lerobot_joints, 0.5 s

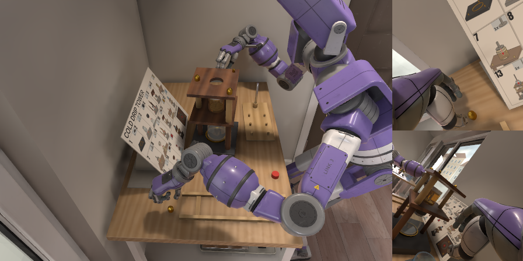R joints 29 31 42 120 100 -88 -43, 407 -294 198, 38 47 -80, 50 63 60, 34, tips 15 22 125, 23 71 126, 7 71 125, -10 40 66. L joints 76 53 -45 101 41 -74 46, 588 288 80, 0 0 -100, -99 -16 0, 34, tips 15 -22 124, 24 -71 125, 6 -72 126, -10 -40 66. Torso joints 363. Base. Camera 425 774 827, 8 -73 -68, -100 -6 -5
{"right_j1.pos": 28.7, "right_j2.pos": 30.9, "right_j3.pos": 42.0, "right_j4.pos": 120.2, "right_j5.pos": 100.2, "right_j6.pos": -88.1, "right_j7.pos": -42.9, "right_grip.pos": 36, "right_thumb_x.pos": 14.9, "right_thumb_y.pos": 22.0, "right_thumb_z.pos": 124.5, "right_index_x.pos": 23.4, "right_index_y.pos": 71.0, "right_index_z.pos": 125.7, "right_middle_x.pos": 6.5, "right_middle_y.pos": 71.2, "right_middle_z.pos": 125.4, "right_ring_x.pos": -10.0, "right_ring_y.pos": 40.3, "right_ring_z.pos": 65.7, "left_j1.pos": 76.1, "left_j2.pos": 53.4, "left_j3.pos": -45.3, "left_j4.pos": 101.2, "left_j5.pos": 40.5, "left_j6.pos": -73.6, "left_j7.pos": 46.1, "left_grip.pos": 36, "left_thumb_x.pos": 15.0, "left_thumb_y.pos": -22.2, "left_thumb_z.pos": 124.5, "left_index_x.pos": 23.6, "left_index_y.pos": -71.3, "left_index_z.pos": 125.1, "left_middle_x.pos": 6.1, "left_middle_y.pos": -71.8, "left_middle_z.pos": 125.8, "left_ring_x.pos": -9.6, "left_ring_y.pos": -39.9, "left_ring_z.pos": 65.5, "t1.pos": 363.0, "forward.pos": 0.0, "left.pos": 0.0, "turn_left.pos": 0.0}

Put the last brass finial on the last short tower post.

{"right_j1.pos": 28.7, "right_j2.pos": 30.9, "right_j3.pos": 42.0, "right_j4.pos": 120.1, "right_j5.pos": 100.2, "right_j6.pos": -88.1, "right_j7.pos": -42.9, "right_grip.pos": 36, "right_thumb_x.pos": 15.1, "right_thumb_y.pos": 21.9, "right_thumb_z.pos": 124.5, "right_index_x.pos": 23.4, "right_index_y.pos": 71.0, "right_index_z.pos": 125.7, "right_middle_x.pos": 6.5, "right_middle_y.pos": 71.7, "right_middle_z.pos": 125.3, "right_ring_x.pos": -10.0, "right_ring_y.pos": 39.9, "right_ring_z.pos": 65.4, "left_j1.pos": 74.9, "left_j2.pos": 52.9, "left_j3.pos": -45.7, "left_j4.pos": 100.3, "left_j5.pos": 38.6, "left_j6.pos": -72.4, "left_j7.pos": 46.8, "left_grip.pos": 36, "left_thumb_x.pos": 15.1, "left_thumb_y.pos": -22.6, "left_thumb_z.pos": 124.5, "left_index_x.pos": 23.6, "left_index_y.pos": -71.4, "left_index_z.pos": 125.0, "left_middle_x.pos": 6.0, "left_middle_y.pos": -71.9, "left_middle_z.pos": 125.8, "left_ring_x.pos": -9.5, "left_ring_y.pos": -39.9, "left_ring_z.pos": 64.9, "t1.pos": 363.0, "forward.pos": 0.0, "left.pos": 0.0, "turn_left.pos": 0.0}
